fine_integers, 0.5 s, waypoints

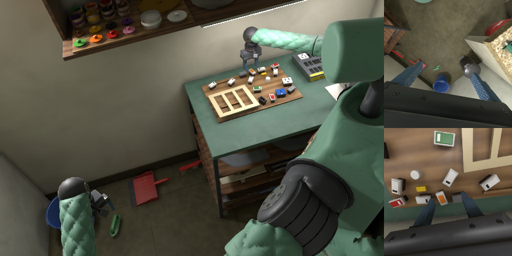R 777 -664 926, 0 -1 -100, 48 88 0, 59. L 649 499 1094, 0 0 -100, 0 100 0, 110. Base. Camera 16 539 2076, 49 -43 -76, -76 -64 -12
77659,-66368,92565,7701,30422,-88,5873,64918,49870,109374,-16,-31382,-8,11000,0,0,0

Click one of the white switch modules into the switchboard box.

84002,-55851,90719,-398,31393,-114,5873,64922,50011,109308,-15,-31390,17,11000,-4,9,0
